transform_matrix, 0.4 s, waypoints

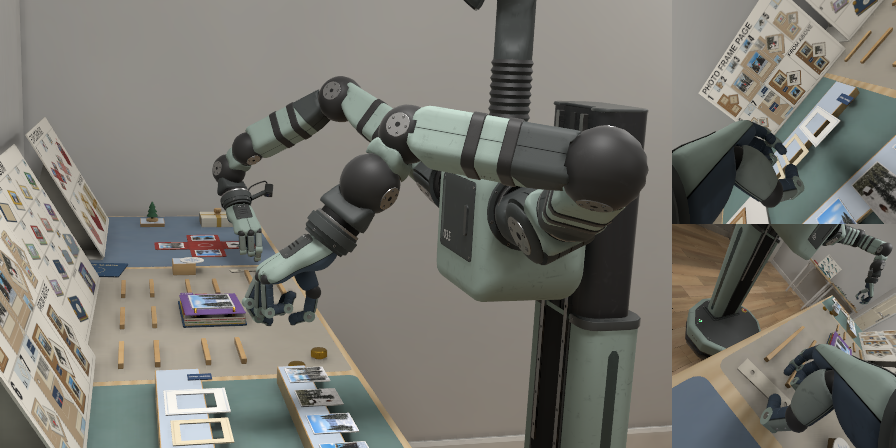R 391 -471 22, -10 -2 -99, -13 99 -1, 19, tips 14 18 90, 14 61 92, 6 37 62, -8 34 55. L 469 330 134, 1 -1 -100, -100 0 -1, 9, tips 15 -24 91, 15 -55 92, 5 -37 62, -8 -34 55. Base. Camera 648 1364 469, -22 -96 -19, -97 22 3
right matrix: -0.987 -0.127 -0.103 0.391 -0.125 0.992 -0.020 -0.471 0.105 -0.007 -0.994 0.022; gripper: 0.019; thumb: 0.014 0.018 0.090; index: 0.014 0.061 0.092; middle: 0.006 0.037 0.062; ring: -0.008 0.034 0.055
left matrix: -0.002 -1.000 0.008 0.469 -1.000 0.002 -0.006 0.330 0.006 -0.008 -1.000 0.134; gripper: 0.009; thumb: 0.015 -0.024 0.091; index: 0.015 -0.055 0.092; middle: 0.005 -0.037 0.062; ring: -0.008 -0.034 0.055
base: 0.000 0.000 0.000

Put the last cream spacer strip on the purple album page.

right matrix: -0.987 -0.126 -0.102 0.391 -0.125 0.992 -0.021 -0.471 0.104 -0.008 -0.995 -0.001; thumb: 0.014 0.018 0.091; index: 0.014 0.062 0.092; middle: 0.006 0.037 0.063; ring: -0.008 0.034 0.056
left matrix: -0.002 -1.000 0.008 0.469 -1.000 0.002 -0.007 0.330 0.007 -0.008 -1.000 0.134; thumb: 0.015 -0.024 0.090
